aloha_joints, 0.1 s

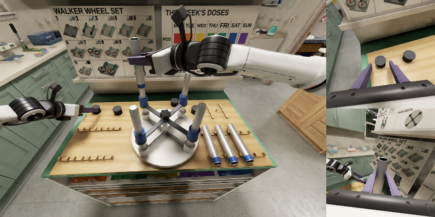R joints 95 36 -84 111 -134 32 52, 566 69 339, 62 75 -25, 77 -64 0, 31. L joints 87 71 -105 101 -123 33 40, 608 366 66, 71 -12 -70, -17 -99 0, 64. Torso joints 380. Base. Head -3 44. Camera 152 -4 493, 72 -3 -69, -5 -100 0
[1.527, 1.237, -1.831, 1.767, -2.154, 0.573, 0.707, 0.50, 1.653, 0.625, -1.475, 1.931, -2.331, 0.561, 0.910, 0.24, 0.380, 0.000, 0.000, 0.000, -0.048, 0.766]

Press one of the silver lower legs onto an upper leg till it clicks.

[1.528, 1.238, -1.831, 1.768, -2.153, 0.575, 0.706, 0.50, 1.563, 0.629, -1.464, 1.945, -2.429, 0.554, 0.930, 0.17, 0.379, 0.000, 0.000, 0.000, -0.050, 0.763]
